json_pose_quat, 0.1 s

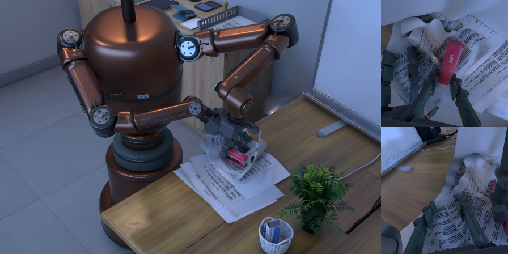R 298 476 25, 14 81 -56, 98 -20 -5, 50. L 393 401 48, -13 -14 -98, 82 -57 -2, 28. Camera 1918 377 1296, -80 -6 -59, -6 100 -2
{"right": {"position": [0.298, 0.476, 0.025], "rotation": [0.313, -0.694, -0.549, -0.346], "gripper": 0.050}, "left": {"position": [0.393, 0.401, 0.048], "rotation": [0.034, 0.881, 0.462, -0.091], "gripper": 0.028}}

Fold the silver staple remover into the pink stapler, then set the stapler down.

{"right": {"position": [0.298, 0.476, 0.021], "rotation": [0.311, -0.700, -0.546, -0.341]}, "left": {"position": [0.400, 0.384, 0.049], "rotation": [0.033, 0.881, 0.463, -0.091], "gripper": 0.000}}
